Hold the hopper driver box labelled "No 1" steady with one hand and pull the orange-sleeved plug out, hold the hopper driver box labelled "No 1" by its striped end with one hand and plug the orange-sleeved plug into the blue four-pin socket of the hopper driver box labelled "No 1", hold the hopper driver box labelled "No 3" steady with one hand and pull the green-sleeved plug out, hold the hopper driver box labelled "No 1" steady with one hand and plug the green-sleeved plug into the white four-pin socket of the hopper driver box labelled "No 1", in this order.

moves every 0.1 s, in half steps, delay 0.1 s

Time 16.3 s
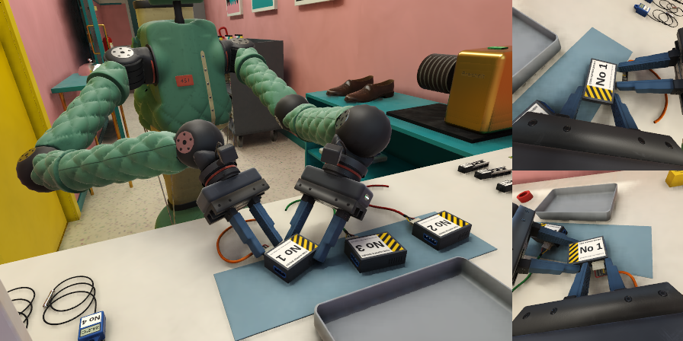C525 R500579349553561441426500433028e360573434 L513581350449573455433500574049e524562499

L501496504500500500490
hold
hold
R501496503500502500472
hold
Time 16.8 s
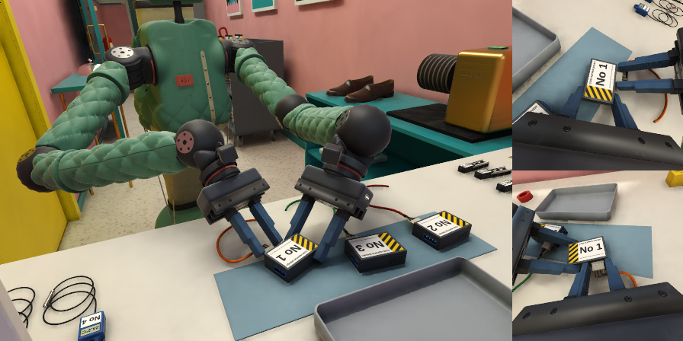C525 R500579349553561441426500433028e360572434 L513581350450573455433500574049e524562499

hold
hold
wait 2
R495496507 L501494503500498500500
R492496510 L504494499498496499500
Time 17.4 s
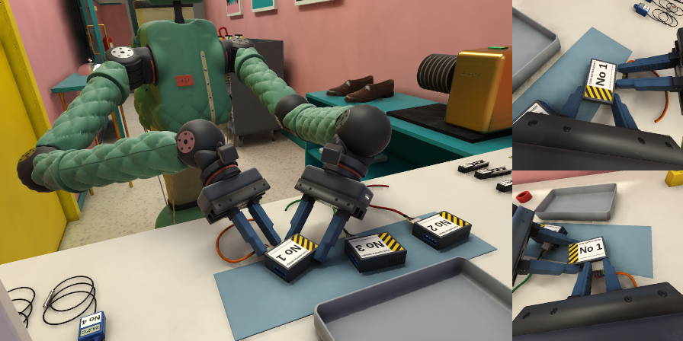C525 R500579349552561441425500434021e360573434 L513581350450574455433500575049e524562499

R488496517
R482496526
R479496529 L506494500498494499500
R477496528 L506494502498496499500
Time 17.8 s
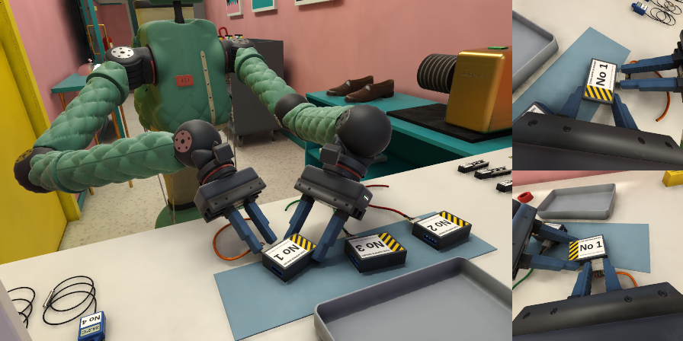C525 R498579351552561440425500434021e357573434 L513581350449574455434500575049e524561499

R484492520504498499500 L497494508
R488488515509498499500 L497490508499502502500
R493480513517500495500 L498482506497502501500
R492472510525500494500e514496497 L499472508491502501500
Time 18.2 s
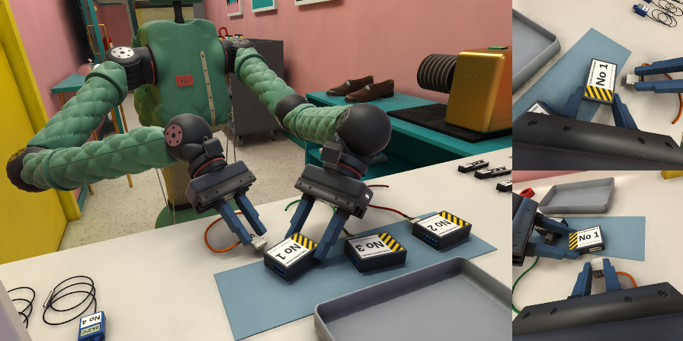C525 R495577355553563444425504433021e353573435 L513580350449573455434500575049e524562499

R490466511532498492500e517494495 L498466512485504501500
R489464513535498491500e517492495 L496464516481506500500e513520511
R487464512535498491500e517492495 L494464517478506501500
R487464512537498492500 L496466518477508500500
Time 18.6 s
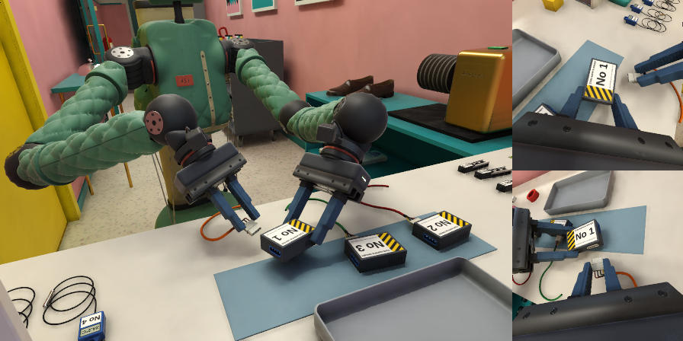C525 R492571357558572461427524437021e353570434 L512574352448568448436510576049e528567502

R487468512538498490500 L494472517477508500500
R485470512538498490500 L494476517476508502500
R485470512537498492500 L494480517476508502500
R487468512537498492500 L495480515475506499500
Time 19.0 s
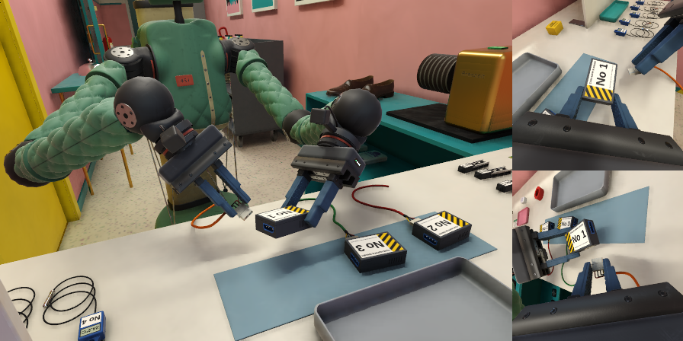C525 R489565359564575483430546446021e354568433 L511569355445558440440523577049e531576507

R490468511538498490500 L494480517475506499500
R490470511538498490500 L494478517476508502500
R490470511537498492500 L496480518476508502500
R492472510537500492500 L494482517477508500500
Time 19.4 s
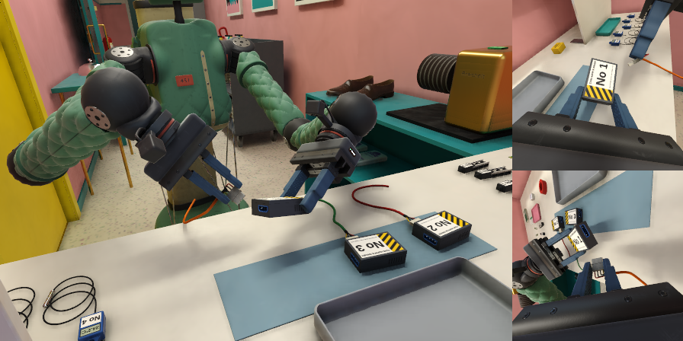C525 R486559361569572505435565461021e357567432 L510565358442546433444537574049e532585511

R495472509538500490500 L494480517477508500500
R495472507536498489500 L494480517477508500500
R497472508537498492500 L494480517475508499500
R499472508537498492500 L495480515475506499500
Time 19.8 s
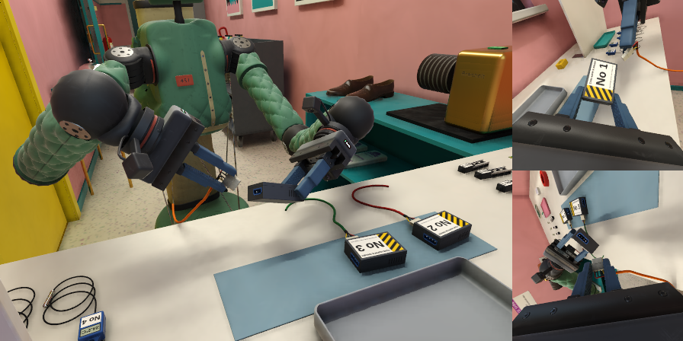C525 R485553362574563525440578480021e361567432 L508562361438535430449550570049e531592515

R499474508535498491500 L495478515476506502500
R499474508538498490500 L494480517476508502500
R502474507538498490500 L492480516477508500500
R504474506538500490500 L494480517475508499500
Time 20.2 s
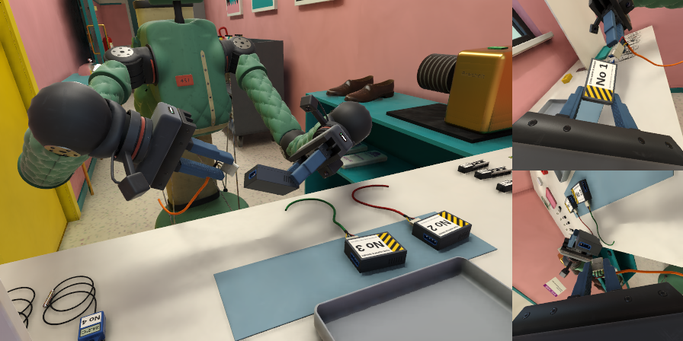C525 R485548364577548542446584503021e367567432 L507558364434521428452562562049e529598517

R504476506537500492500 L494480517477508500500
R504476508535498491500 L496480516477506500500
R502478507536498489500 L495480515478506501500
R500480506538498490500 L495484513481506500500
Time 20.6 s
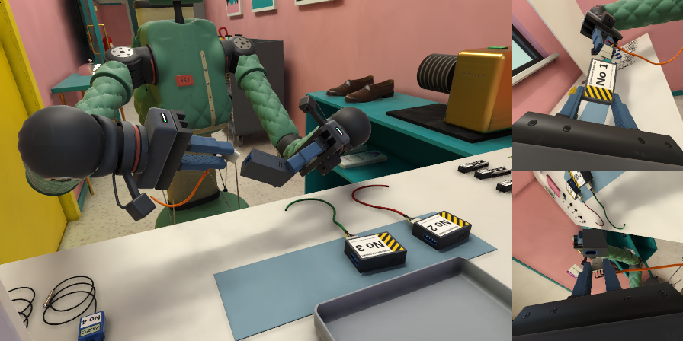C525 R485544364579530553451584525021e372569432 L506555367430509429456573553049e526602519

R502482507535498491500 L497488509487504500500
R504486506528500493500 L497492508493502502500
R506492506519500494500 L498492506496502501500
R507496505512500496500
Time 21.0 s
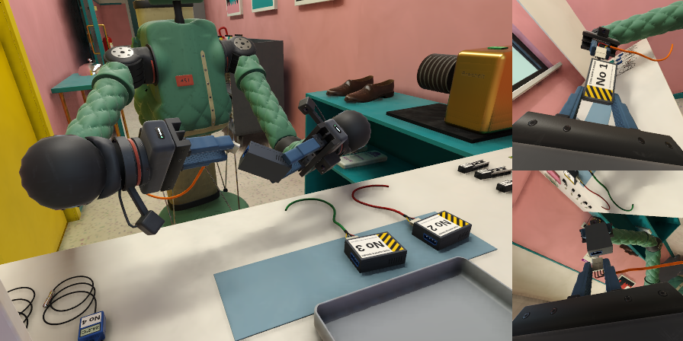C525 R486541365580511559456578545021e375573433 L505553368428503430457577548049e524604520

R507496505 L501494503
R507498505
hold
hold
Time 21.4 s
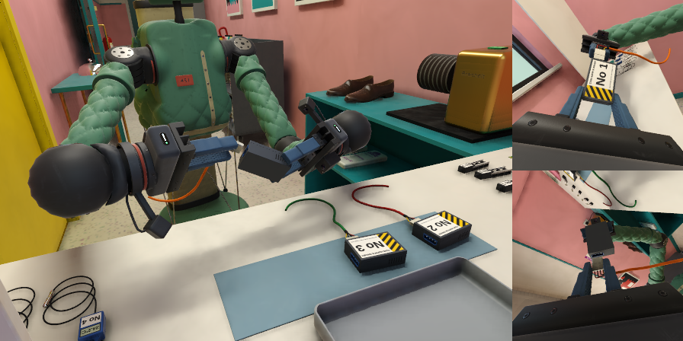C525 R487541365580508559457577548021e377575434 L505553368428503431457577547049e524604519

hold
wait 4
R503498503501500498500
R502500505501500496500
R504502506502500494500
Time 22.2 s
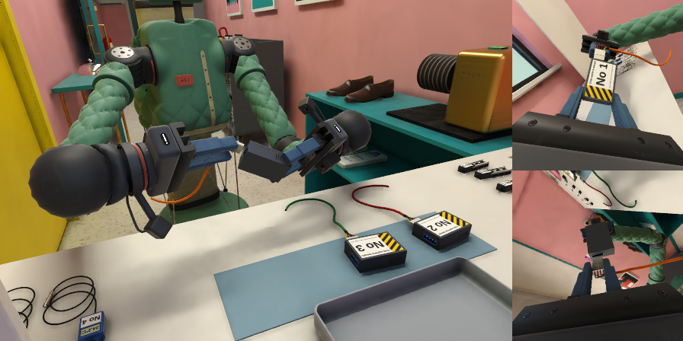C525 R487542365580508559457577548021e377575434 L505553368428503431457577548049e524604519

R505502504
R507502505501500498500
R507498505
R507498505
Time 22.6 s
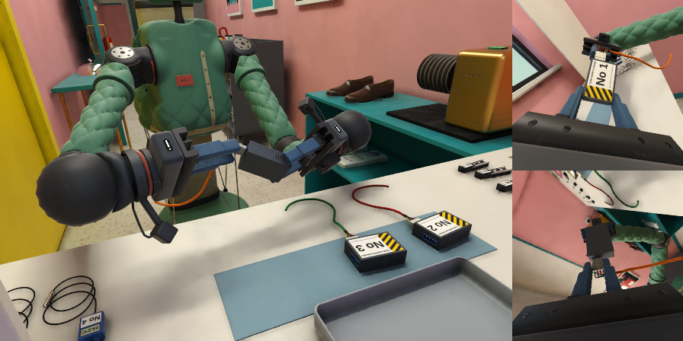C525 R488543366580505559460577549021e378577435 L505553368428503431457577548049e524604519

R508500503
R507500505
hold
hold
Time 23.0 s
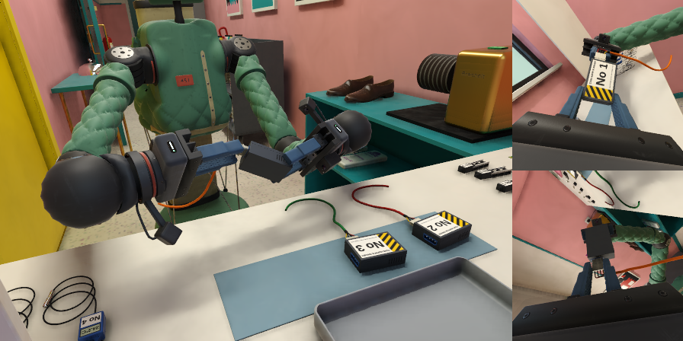C525 R489543366580504559460578549021e379577435 L505553368428503430457577548049e524604520

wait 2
R507498505 L495494502
R509500505 L493492502
R513502505498502499500 L491492501
R515502505497502501500 L489492500497502501500
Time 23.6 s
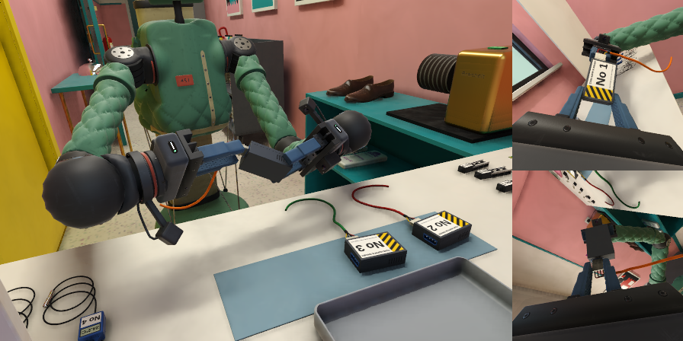C525 R490543366580504560460578549021e379577435 L505553368428503430457577548049e524604520

R516504508 L487490500
R518504509499504502500 L483488500498504499500
R518504509
R518504509
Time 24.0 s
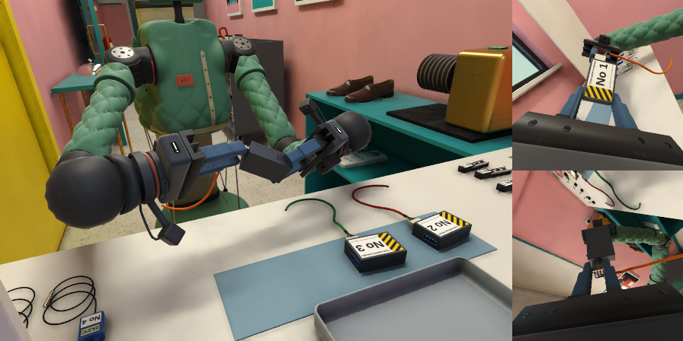C525 R490544366581505559460578548021e380577435 L505553368429503430456577547049e524604520

hold
R510500508 L489490500e500488489
R506498506500500500500 L493492502498502499500
R502498505 L497494503
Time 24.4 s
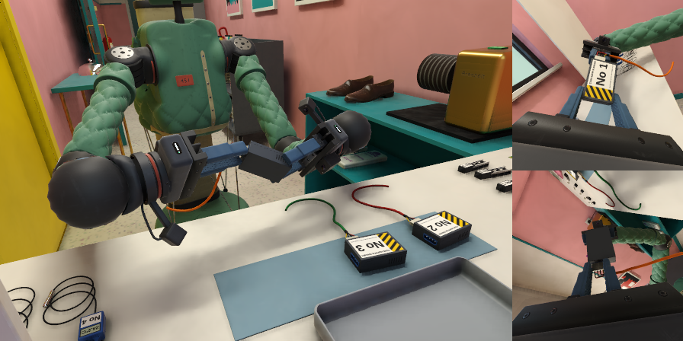C525 R491544366581505559460578549021e380577435 L505553368428503430457577548049e524604520

R499496504 L501496504500500500500
R497496503500500500500 L503496503
R497494501
hold
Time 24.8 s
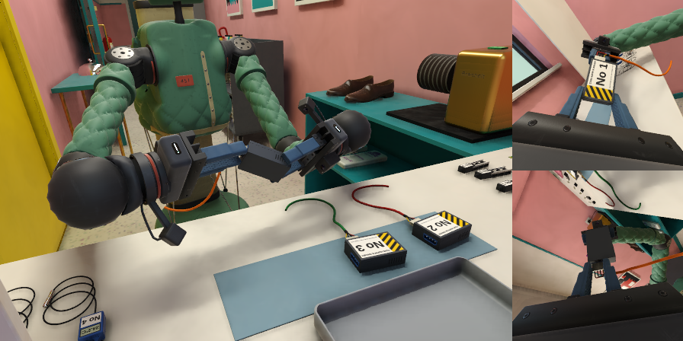C525 R491544366581504559460578549021e380578435 L505553368428503431458577548049e525604520

L505498504
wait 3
R499496504 L503496503
R499496502500500500510 L501496503
R499496502500500500507
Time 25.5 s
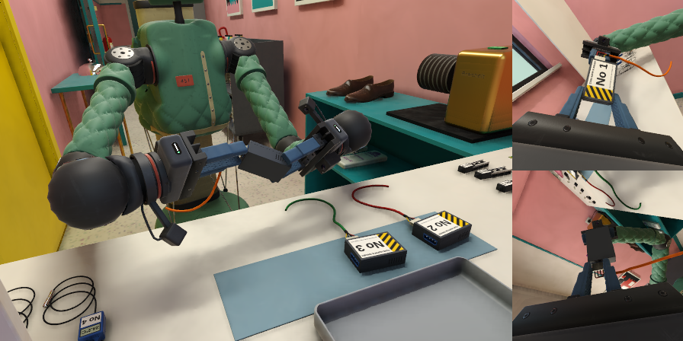C525 R491544366581504559460578549021e380578435 L505553368428503431458577548049e525604519

hold
R501496504
R501496503
R497498497
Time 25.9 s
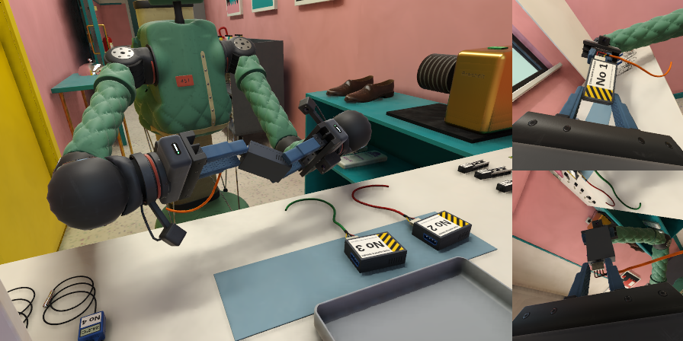C525 R491544366581504559460578549028e380578435 L505553368428503431457577548049e525604520

R493500489
R485504478497500501500
R477506470
R467502467492502506500
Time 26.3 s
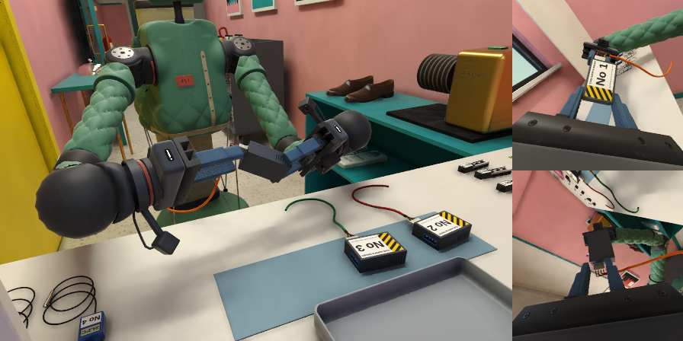C525 R488545362581505559460578548028e380576434 L505553368428503431457577548049e525604520

R463498472486502510500 L502500501504498501500
R462492480480502514500 L503504497510496501500
R467494486473504516500 L505510493519494500500
R479494494470506519500 L508516488528492499500
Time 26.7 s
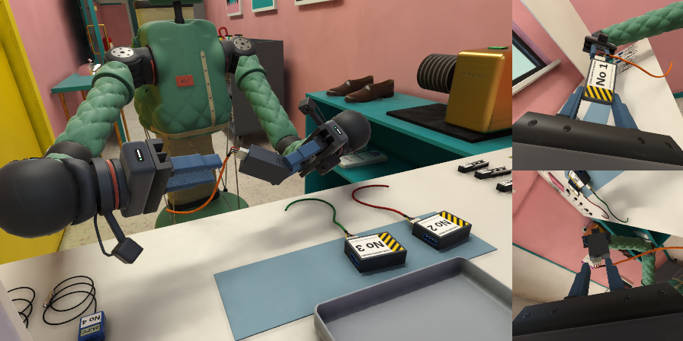C525 R481545356580518557454580539028e377569432 L505555367429507429456574551049e525604520

R489496500469506521500 L512520485532490501500
R494494504467504520500 L513522481533488501500
R495496507467504520500 L511522483534488499500
R497496508467506520500 L509524482536488500500
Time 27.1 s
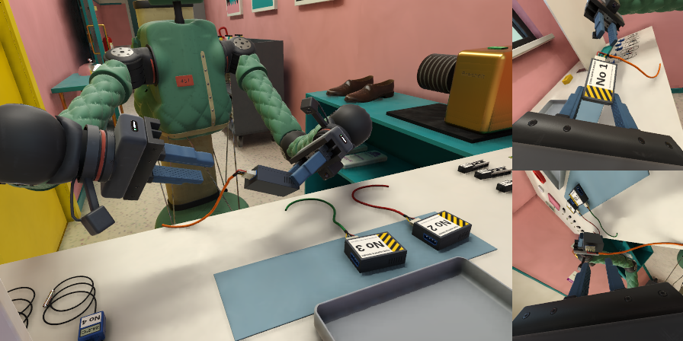C525 R478545355578542547444580522028e370563430 L508560363435524428451560564049e529599518

R497496508467506520500 L509522482536488500500
R497496508469506521500 L511522483536488500500
R499496508469506521500 L511522483536488500500
R497494508469504521500 L511524483536488500500
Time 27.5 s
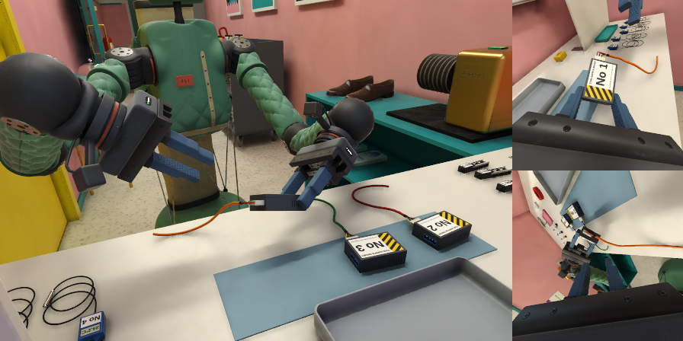C525 R477546356572563530433574507028e363559429 L509566359441543432445540573049e532590514

R497494508467504520500 L509524482536488500500
R497496508467506520500 L510522484534488499500
R497496509469506521500 L511522483534488499500
R497494508469504521500 L511522483534490499500
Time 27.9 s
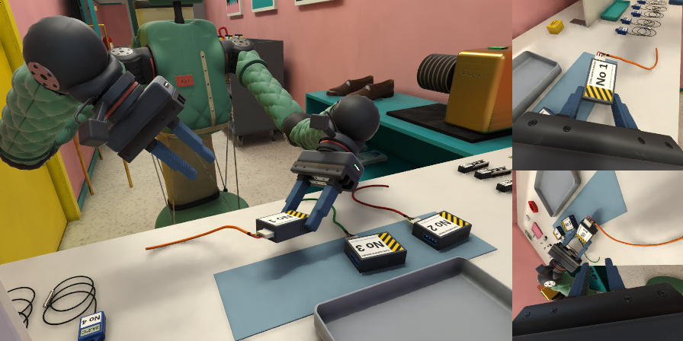C525 R477546357561578511422562493028e358554429 L512572354447560441438520576049e531579508

R497496508467504520500e501490498 L507520486532490501500
R499496508468504518500 L508518490525490501500
R499494508470504519500 L506518494519494500500
R497494508472504518500 L503514499511496500500
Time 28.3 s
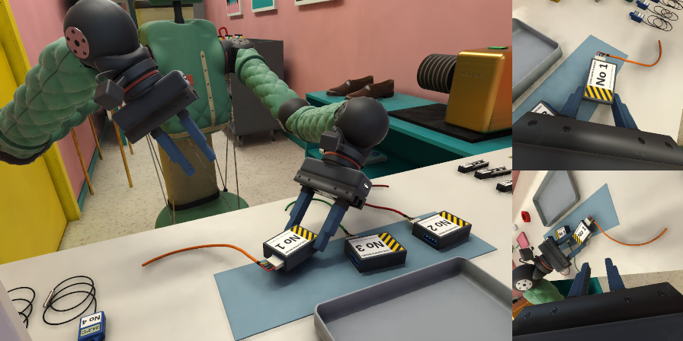C525 R476546358549586490414547483028e355551429 L513578350450572452433503574049e527565501

R497496508476504515500 L501510503
R498498506483504511500 L501508504
R501496504489502507500 L499504504
L499500504
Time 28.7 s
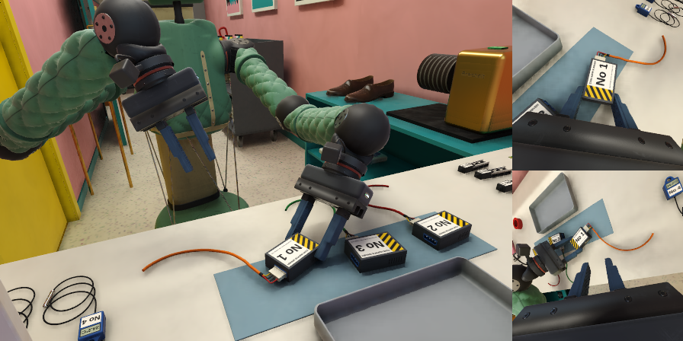C525 R476546359540588475409535479028e352547429 L514581350451574454432501573049e525563500

R501496503499500502500 L499498504500500500500
R501496503
hold
L499498504500500500510
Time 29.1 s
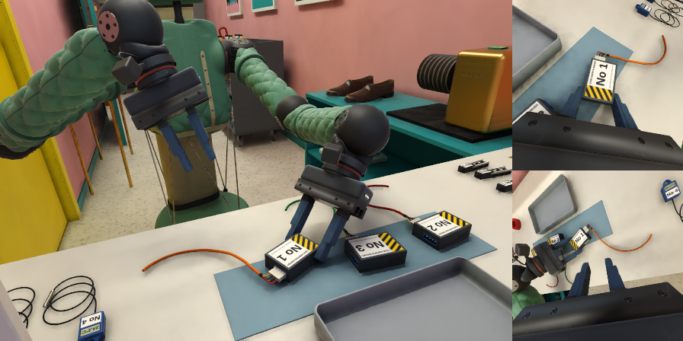C525 R476545359539588474408534479028e353547428 L514581350451574454432500573049e525563500

hold
hold
hold
L501492504
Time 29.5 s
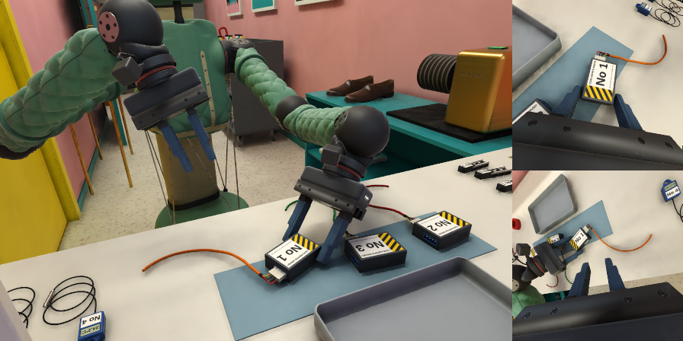C525 R476546359539588474408534479028e353547428 L513582350451574454432500573059e524563499

L504486508
R508496503497500501500 L507478511
R521500501495500502500 L512466515
R539506499492502504500 L517456517
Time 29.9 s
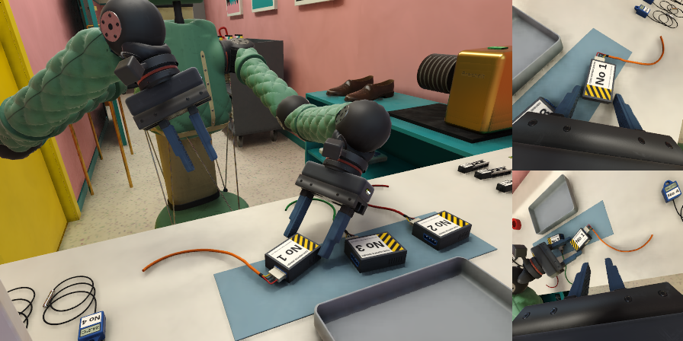C525 R477545359538588473408533478028e353547428 L514579351451574454432501573059e525563500

R558512497489502507500 L529456521500502500500
R574518495486502510500 L538466524
R587524493483502511500 L557478531499504502500e526480509
R591528494484504509500 L571486538499504504500
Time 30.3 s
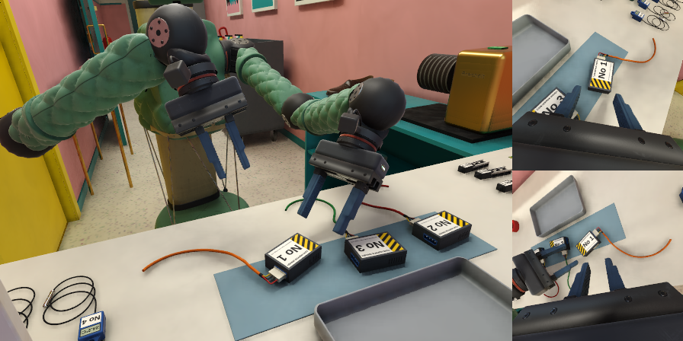C525 R491550357533588465406526477028e364546427 L521571355450574454433501574059e530562501

R591532494482504508500 L582486544497504503500
R592534493481502510540 L586488546497506501500
R592534493481502510540 L589488547499506502500
R589532494481504510540e608508513 L586488546499506504500
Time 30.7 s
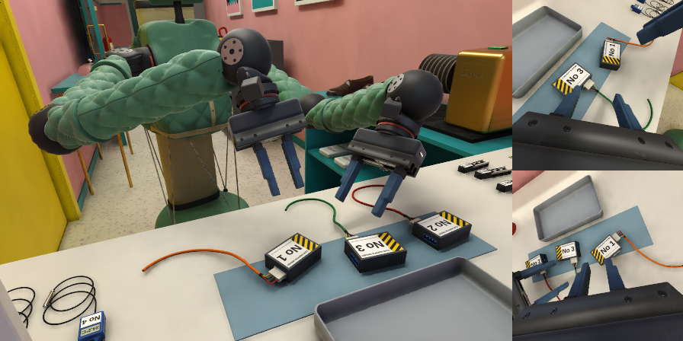C525 R511558355525585454404516476028e382545427 L539569363447572455436501577059e541564507

R591536494481504510540 L584492545499506502500
R593540495481502510534 L574494542499506502500
R579538492483502511500 L554500532
R563534495487502508500 L535504521
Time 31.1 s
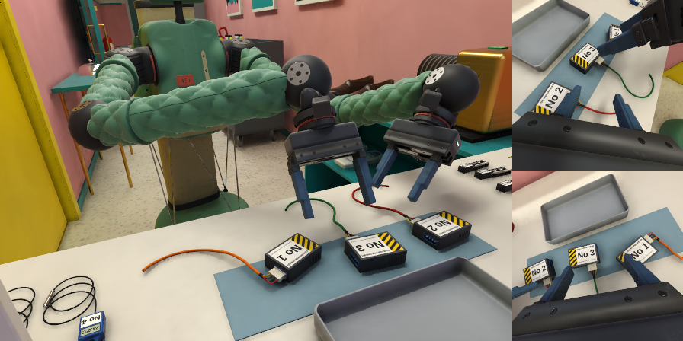C525 R530566353518580443403505477092e402545430 L557569372444571457439500579059e549563512

R546524497490502505500 L517502512500502500500
R524512498493500502500 L504498506
R510504501
R501500503
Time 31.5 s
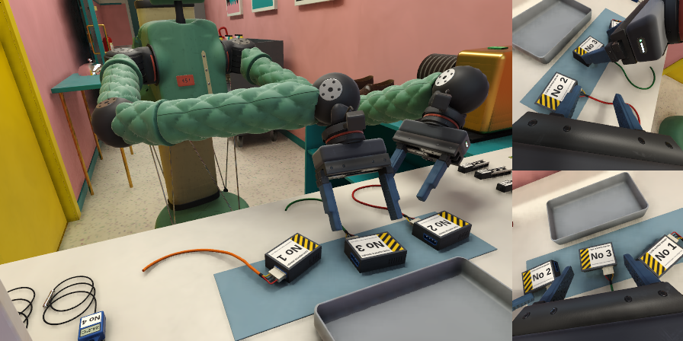C525 R539572352514577438403500477092e413544433 L560570374444571458440500580059e551563513

hold
R499496502
hold
R499496502 L499496504
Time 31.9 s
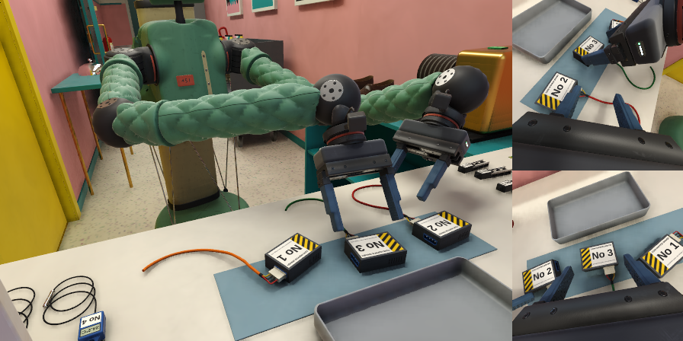C525 R540572352515577437403500477092e414545433 L560570374444571458440500580059e551563513

R497496501
R497496501
hold
hold
R498502499
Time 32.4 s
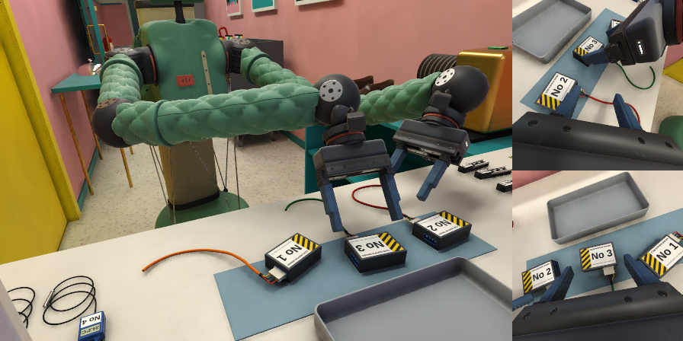C525 R539572352515577437403500477092e414545433 L560570374444571458440500580059e551563514

R498506499
R499514496 L497496501
R500522494 L497496501
R500526494
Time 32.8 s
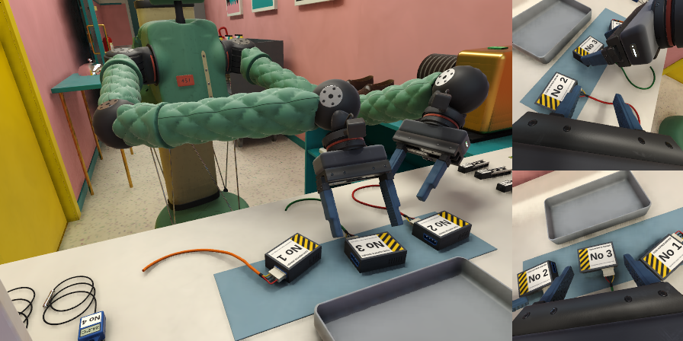C525 R539575351514577437403500477092e414545433 L560570374444571458440500580059e551563513

R498524493500502500500
R499518496
R499510497
hold
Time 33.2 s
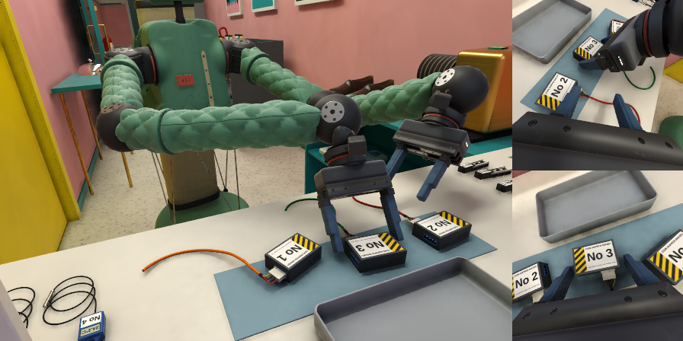C525 R539580350514577437402500478092e415548434 L560570374444571458440500580059e551563513

hold
R499496502500500500460
R499496502500500500460
R499496502500500500460
R499496502500500500460
